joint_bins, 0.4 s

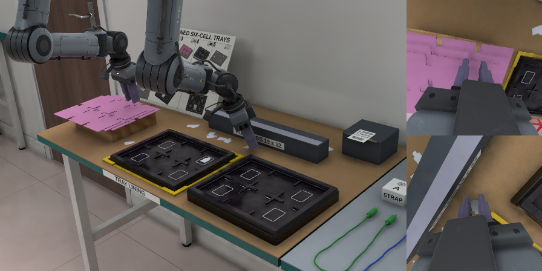R joints -11 -7 -24 81 53 -50 18, 356 -159 32, 27 -26 -93, -69 -72 0, 19. L joints -31 -10 17 114 -12 -69 -8, 269 299 101, 20 0 -98, 0 -100 0, 24. Torso joints 653. Base. Camera -727 -1087 732, 62 66 -42, 70 -71 -7

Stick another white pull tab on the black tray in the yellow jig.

91 148 104 171 126 124 105 49 128 128 128 128 128 128 128 66 128 128 128 128
